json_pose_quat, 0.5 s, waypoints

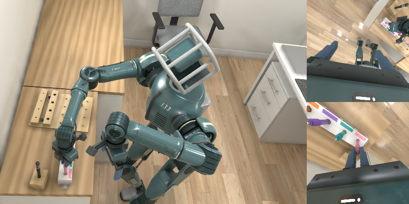R 533 21 135, 0 0 -100, -45 89 0, 12. L 439 253 451, 0 0 -100, 0 -100 0, 110. Base. Camera 734 791 1428, -41 -55 -72, -89 42 19
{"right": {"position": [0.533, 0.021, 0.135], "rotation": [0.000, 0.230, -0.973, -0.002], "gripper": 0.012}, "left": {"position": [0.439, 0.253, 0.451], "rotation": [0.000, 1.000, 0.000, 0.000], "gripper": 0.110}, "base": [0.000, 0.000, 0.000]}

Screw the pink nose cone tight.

{"right": {"position": [0.533, 0.020, 0.134], "rotation": [0.000, -0.352, -0.936, -0.001], "gripper": 0.000}, "left": {"position": [0.440, 0.254, 0.451]}}
